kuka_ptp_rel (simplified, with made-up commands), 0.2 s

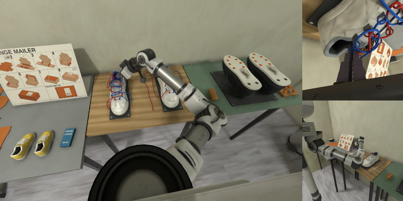R joints 60 67 -77 108 -92 64 158, 791 77 139, 35 65 -67, -89 46 -1, 4. Torso joints 617. Base. Head -9 54. Camera 240 -12 620, 59 -10 -80, -16 -99 0

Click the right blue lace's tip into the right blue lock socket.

PTP_REL {A1 0.01, A2 -0.06, A3 -0.08, A4 -0.03, A5 -0.05, A6 -0.05, A7 -0.05}
GRIP(0.3)
